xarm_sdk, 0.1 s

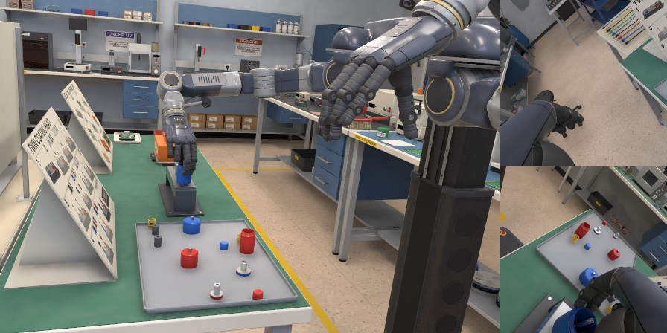R 478 -316 978, 0 0 -100, -17 98 0, 35, tips 15 20 124, 24 70 126, 7 69 126, -10 40 66, -21 39 60. L 361 381 1226, 0 0 -100, -100 0 0, 96, tips 15 12 123, 21 -106 124, 4 -106 125, -13 -107 122, -28 -104 102. Base. Camera 664 867 1314, -29 -92 -26, -96 28 8
right.set_servo_cartesian([477.6, -316.3, 978.2, 179.9, -0.2, -170.0])
right.set_gripper_position(310)
right.move_thumb(14.8, 19.6, 124.2)
right.move_index(23.8, 69.8, 125.6)
right.move_middle(6.5, 69.5, 125.7)
right.move_ring(-10.0, 39.9, 65.9)
right.move_little(-21.5, 39.3, 59.7)
left.set_servo_cartesian([361.3, 380.6, 1226.1, 179.8, 0.1, -90.2])
left.set_gripper_position(850)
left.move_thumb(15.1, 12.0, 123.1)
left.move_index(21.1, -105.7, 124.2)
left.move_middle(4.0, -106.2, 125.3)
left.move_ring(-12.5, -106.9, 121.5)
left.move_little(-28.1, -104.4, 102.2)
base.move(0.0, 0.0, 0.0)

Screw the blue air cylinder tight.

right.set_servo_cartesian([477.6, -317.2, 977.7, 179.9, -0.2, -170.5])
right.set_gripper_position(161)
right.move_thumb(15.8, 34.7, 121.7)
right.move_index(22.9, 63.7, 124.1)
right.move_middle(6.0, 63.9, 123.3)
right.move_ring(-10.0, 40.3, 63.4)
right.move_little(-21.0, 39.3, 57.3)
left.set_servo_cartesian([361.5, 380.1, 1226.2, 179.8, 0.2, -90.3])
base.move(0.1, 0.0, 0.0)
